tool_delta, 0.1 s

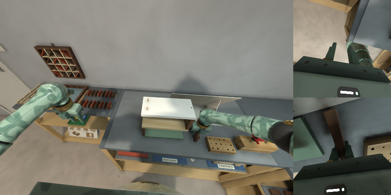R 334 690 326, -1 100 -1, 100 1 -8, 17. L -373 496 311, 0 100 1, 100 0 -8, 36. Base. Head 5 46. Camera 733, 0 72 70, 100 0 0

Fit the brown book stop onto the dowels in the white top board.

R500500499500500500483 L500500500
